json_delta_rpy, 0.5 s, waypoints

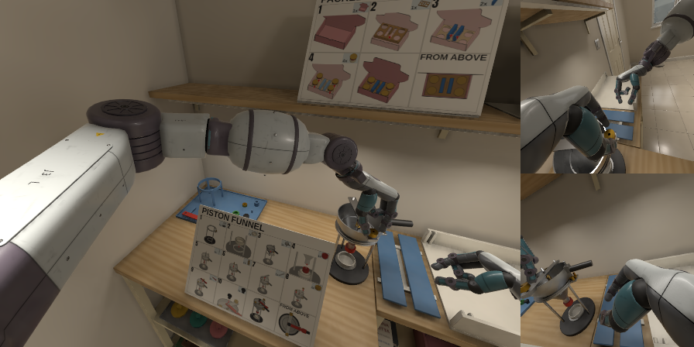R 518 -446 176, 27 71 -65, 93 -36 0, 10, tips 21 37 153, 23 80 154, 8 54 93. L 570 -261 277, -24 -10 -96, -30 95 -2, 15, tips 22 -33 153, 23 -83 155, 8 -55 92. Base. Camera 138 9 696, 85 9 -52, 10 -99 0

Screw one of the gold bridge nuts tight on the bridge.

{"right": {"position": {"x": 0.2, "y": 0.0, "z": -0.1}, "rotation": {"roll": 0.0, "pitch": 0.1, "yaw": 0.0}, "thumb": {"thumb_x": 0.1, "thumb_y": -0.2, "thumb_z": 0.0}, "index": {"index_x": -0.5, "index_y": -0.2, "index_z": 0.8}, "middle": {"middle_x": -0.1, "middle_y": 0.1, "middle_z": 0.2}}, "left": {"position": {"x": -3.4, "y": 13.7, "z": 10.0}, "rotation": {"roll": 0.0, "pitch": 0.1, "yaw": 0.0}, "thumb": {"thumb_x": -0.2, "thumb_y": -0.2, "thumb_z": 0.0}, "index": {"index_x": -0.1, "index_y": 1.0, "index_z": -0.1}, "middle": {"middle_x": 0.0, "middle_y": -0.1, "middle_z": 1.0}}, "base": {"forward": -0.1, "left": 0.2, "turn_left": 0.0}}
